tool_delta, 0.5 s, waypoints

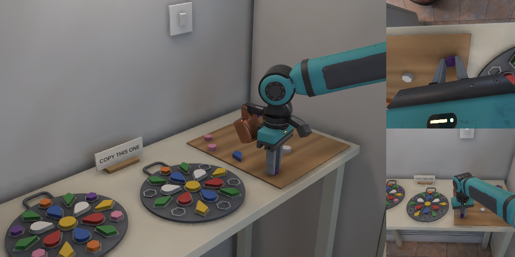R 198 572 990, 0 100 0, -59 0 -80, 22. Camera 597, -1 42 91, 100 2 0

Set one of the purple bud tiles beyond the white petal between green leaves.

R485521466500500497478
